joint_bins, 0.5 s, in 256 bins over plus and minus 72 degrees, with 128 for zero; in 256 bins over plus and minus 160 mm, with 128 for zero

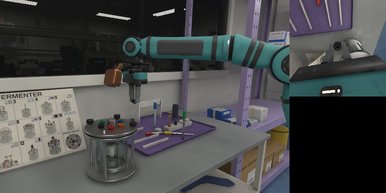R joints -28 14 75 -1 91 -70, 712 345 1036, 1 -1 -100, -99 -13 -1, 23. Base. Camera 18 842 1212, 77 -61 -19, -62 -78 2

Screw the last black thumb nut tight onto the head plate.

110 130 125 128 130 59 0 128 128 128
